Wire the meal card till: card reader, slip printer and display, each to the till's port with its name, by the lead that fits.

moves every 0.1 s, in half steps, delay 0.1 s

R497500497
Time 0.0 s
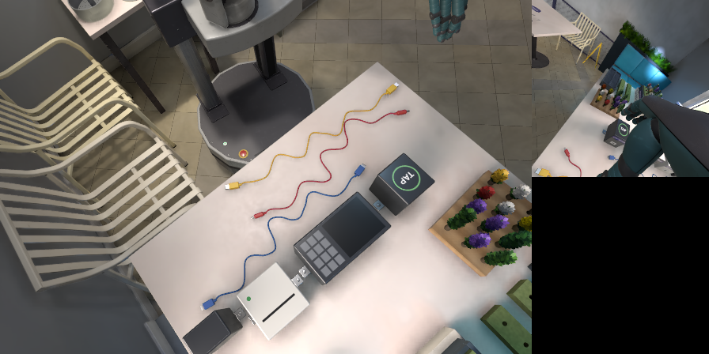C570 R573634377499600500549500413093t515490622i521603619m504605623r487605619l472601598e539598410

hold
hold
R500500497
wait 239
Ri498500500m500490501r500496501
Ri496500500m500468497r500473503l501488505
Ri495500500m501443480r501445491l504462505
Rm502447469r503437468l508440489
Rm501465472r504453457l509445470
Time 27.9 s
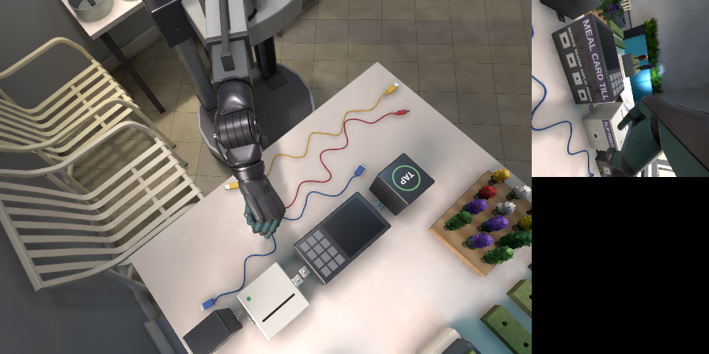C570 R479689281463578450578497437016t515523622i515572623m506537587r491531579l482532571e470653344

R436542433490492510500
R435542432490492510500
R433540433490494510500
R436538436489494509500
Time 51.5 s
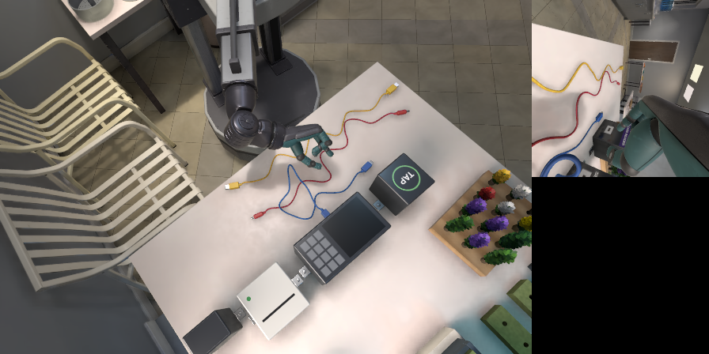C570 R522701331558559445569500572013t515525622i515570623m506536587r492532578l482532571e474669362

hold
R504502499507506499500
R507502499515514496500t500498500i500502500
R510504500521520494500
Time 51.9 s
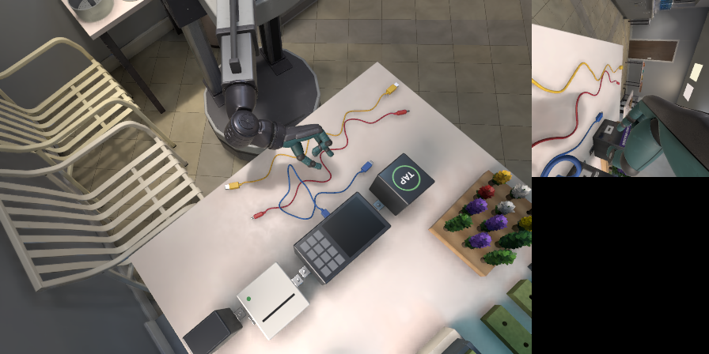C570 R522701331557561445571496570013t515525622i515570623m506536587r492532578l482532571e474669362

R513504500523522494500
R513504500525524493500
R512504498525524493500
R512504498525524493500
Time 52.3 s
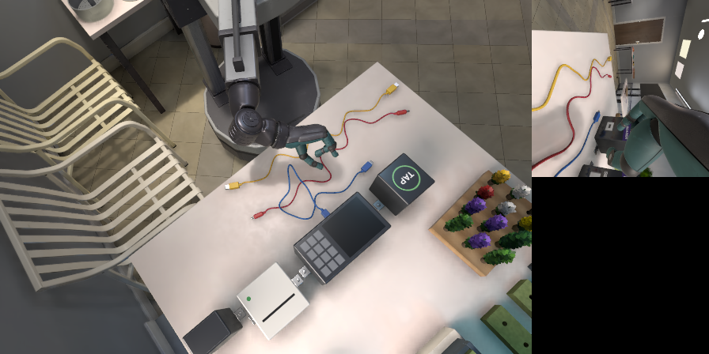C570 R525703331551568448582481554016t515523622i515571623m506536587r492532578l482532571e476671365

R513504500525524493500
R513504500526524494500
R512506498526524494500
R512506498525524493500
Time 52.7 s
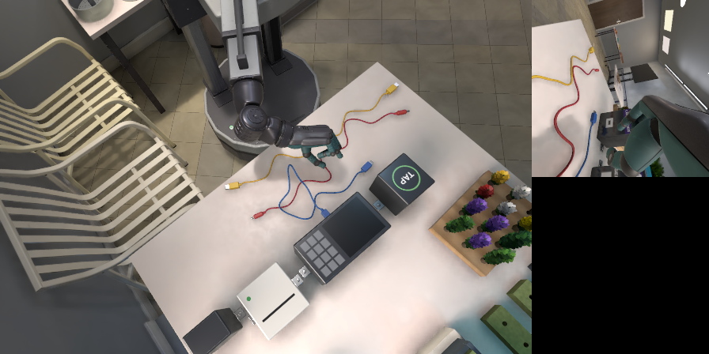C570 R527704332545576453589468533016t515523622i515571623m506536587r492532578l482532571e478672368

R512504498525524493500
R512504498525524493500
R512506498523526494500
R512506498525526496500
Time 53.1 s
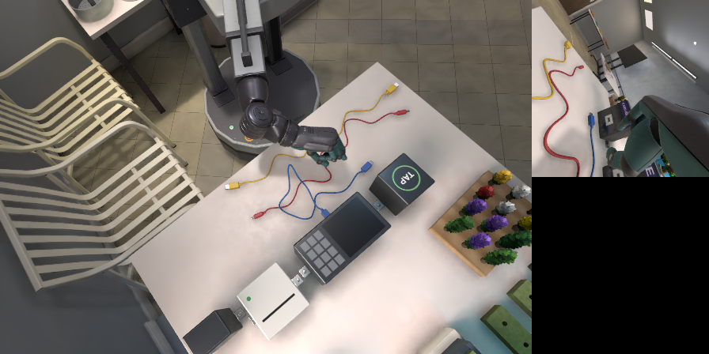C570 R530705332541583461591459509016t515523622i515571623m506536587r492532578l482532571e481673370

R512504498526524494500
R512504498525524493500
R512506498525524493500
R512506498525524493500
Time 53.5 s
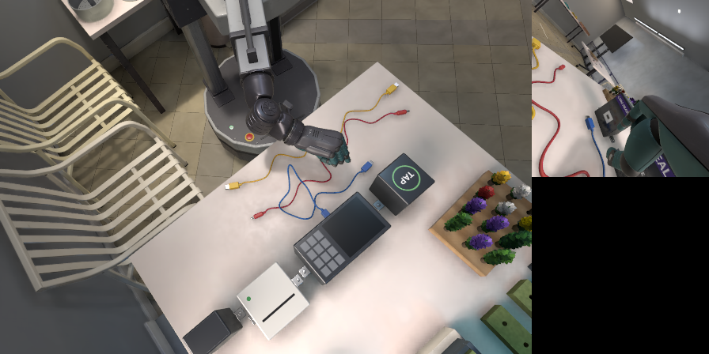C570 R532706332538588471588456483016t515523622i515571623m506536587r492532578l482532571e484673373

R512504498525524493500
R512504498525524493500
R512506498525524493500
R510506497523524494500
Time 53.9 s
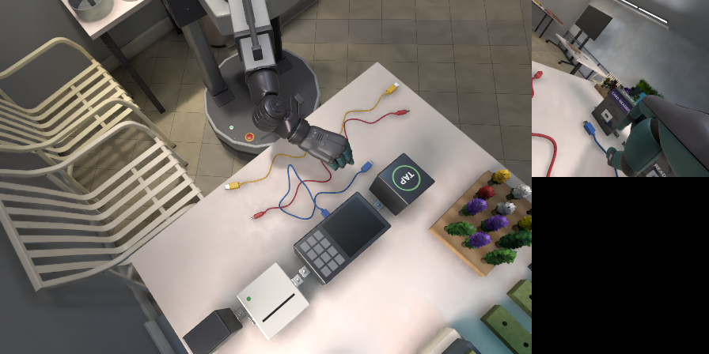C570 R535708332538590481580457458016t515523622i515571623m506536587r492532578l482532571e487674374

R510506497525524496500
R512506498526524494500
R512506498525526493500
R509506498525524493500
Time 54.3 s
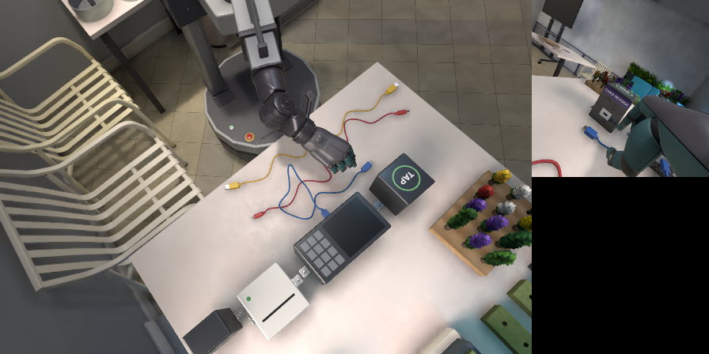C570 R537709332540591492568465436016t515523622i515571623m506536587r492532578l482532571e491673376

R509506498526524494500
R512506498526524494500
R512506498525524493500
R509506498525524493500
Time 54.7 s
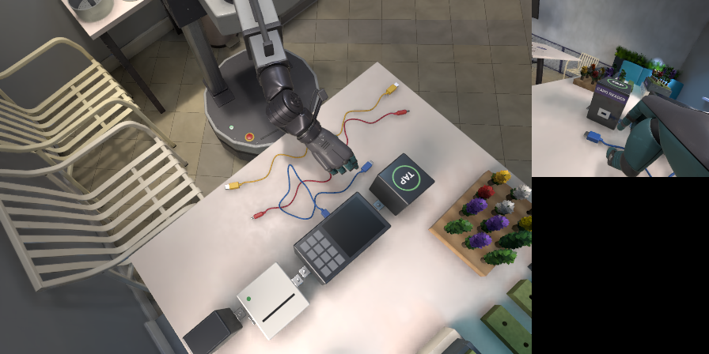C570 R540710333544590502553476419016t515523622i515571623m506536587r492532578l482532571e494673376

R509506498526524494500
R510506497525524496500
R510506497523522494500
R507506499521520494500
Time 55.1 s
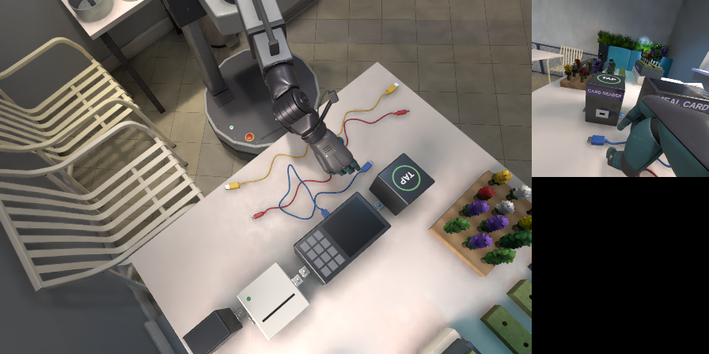C570 R542712333549586511536491407016t515523622i515571623m506536587r492532578l482532571e498672375

R504506499516516497500
R504504499509508498500
hold
hold
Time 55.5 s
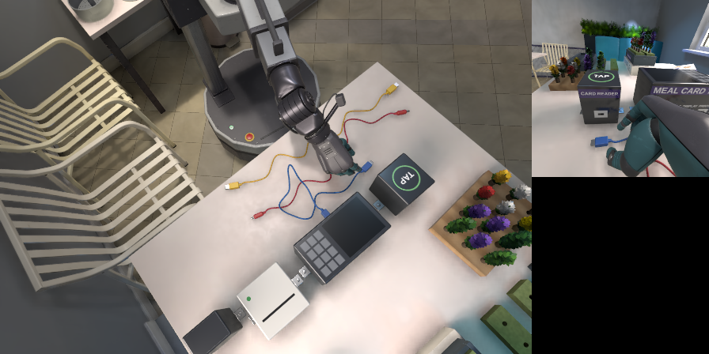C570 R543712333553584514527500404016t515523622i515571623m506536587r492532578l482532571e499672375

hold
hold
R512508498t500501500i500499500
R523516497t500499500i500501500
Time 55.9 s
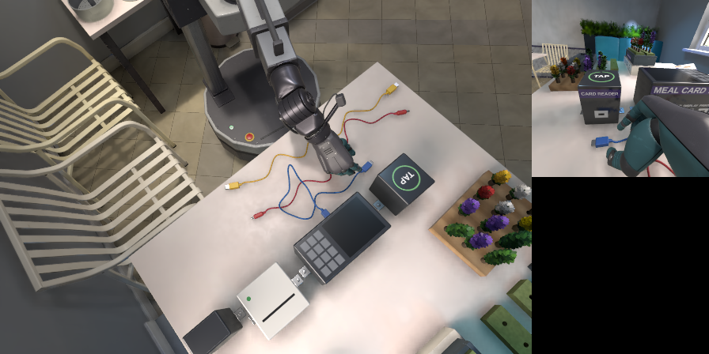C570 R543713333553584514527500404016t515523622i515571623m506536587r492532578l482532571e500673375

R532524498
R534530498t500499500
R526532497
R512532496
